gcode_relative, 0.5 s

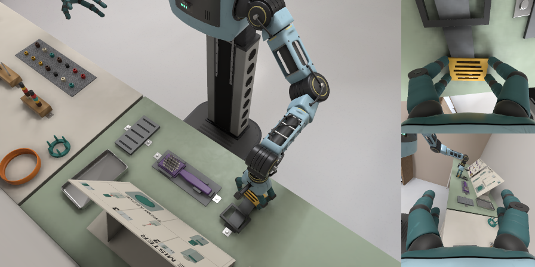R 340 -313 1146, 21 97 -15, 89 -12 43, 112, tips 19 -66 131, 19 66 131, -19 66 131, -19 -66 131. L 437 479 876, -2 -1 -100, -16 -99 2, 64, tips 19 41 131, 19 -40 131, -19 -40 131, -19 40 131. Base. Camera 891 668 1920, -42 -37 -83, -63 78 -3

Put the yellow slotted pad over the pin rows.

T2 G91 G1 X0.9 Y-4.4 Z20.6 A0.0 B0.0 C0.0 S49.8
T2 M100 (thumb) 0.0 -0.5 0.4
T2 M100 (index) 0.0 0.7 0.4
T2 M100 (middle) 0.0 0.5 0.4
T2 M100 (ring) 0.0 -0.5 0.8
